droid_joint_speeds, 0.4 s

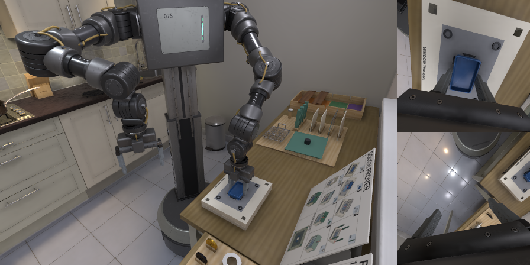R joints 81 36 -103 100 -74 -11 154, 491 -258 1003, 0 0 -100, 0 100 0, 110. L joints 61 2 -114 53 -54 -9 91, 495 88 794, -1 0 -100, 81 59 0, 51. Torso joints 931. Base. Camera 1088 -219 1413, -85 22 -47, 28 96 -6

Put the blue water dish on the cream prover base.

[0.00, 0.00, 0.00, 0.00, 0.00, 0.00, 0.00, 0.00, 0.00, 0.00, 0.00, -0.01, 0.00, 0.01, -0.01, 0.37, 0.000, 0.000, 0.000, 0.000]
